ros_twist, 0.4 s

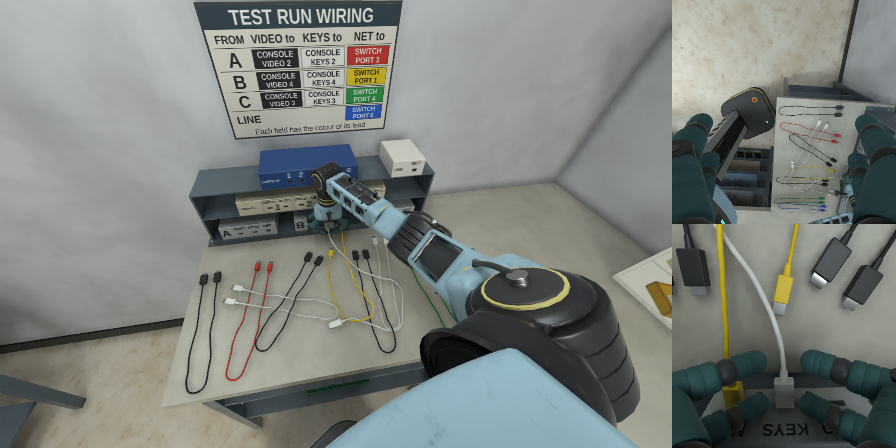R 575 -376 50, 3 -1 -100, 50 87 0, 22, tips 19 -19 109, 19 19 109, -19 19 109, -19 -19 109. L 501 277 574, 0 0 -100, 91 -43 0, 112, tips 19 66 131, 19 -66 131, -19 -66 131, -19 66 131. Base. Head -38 45. Camera 119 -51 647, 55 -44 -71, -62 -79 0

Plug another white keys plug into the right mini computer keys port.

right_twist: {linear: {x: -0.133, y: -0.029, z: 0.033}, angular: {x: 0.02, y: 0.02, z: -0.07}}
right_gripper: {position: 0.026}
right_thumb: {thumb_x: 0.000, thumb_y: 0.000, thumb_z: 0.000}
right_index: {index_x: 0.000, index_y: 0.000, index_z: 0.000}
right_middle: {middle_x: 0.000, middle_y: 0.000, middle_z: 0.000}
right_ring: {ring_x: 0.000, ring_y: 0.000, ring_z: 0.000}
left_twist: {linear: {x: 0.000, y: 0.000, z: 0.000}, angular: {x: 0.00, y: 0.00, z: 0.00}}
left_gripper: {position: 0.112}
left_thumb: {thumb_x: 0.000, thumb_y: 0.000, thumb_z: 0.000}
left_index: {index_x: 0.000, index_y: 0.000, index_z: 0.000}
left_middle: {middle_x: 0.000, middle_y: 0.000, middle_z: 0.000}
left_ring: {ring_x: 0.000, ring_y: 0.000, ring_z: 0.000}
cmd_vel: {linear: {x: 0.000, y: 0.000}, angular: {z: 0.000}}
head: {pan: 0.00, tilt: 0.00}
